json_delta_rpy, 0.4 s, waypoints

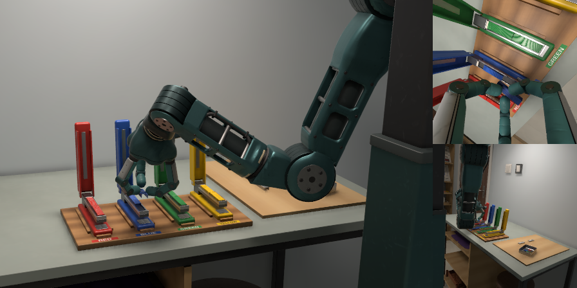R 326 353 80, 33 11 -94, -94 12 -32, 14, tips 0 -15 136, 14 8 137, -13 8 137. Base. Camera -759 659 473, 89 -38 -25, -39 -92 3

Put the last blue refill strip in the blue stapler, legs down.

{"arm": {"position": {"x": -4.7, "y": 1.9, "z": -18.5}, "rotation": {"roll": -6.0, "pitch": -1.7, "yaw": 4.6}, "grip": 0.08, "thumb": {"thumb_x": 0.0, "thumb_y": -0.4, "thumb_z": -0.7}, "index": {"index_x": -2.3, "index_y": -1.1, "index_z": -0.8}, "middle": {"middle_x": 2.2, "middle_y": -1.0, "middle_z": -0.8}}, "base": {"forward": 0.0, "left": -0.1, "turn_left": 0.0}}
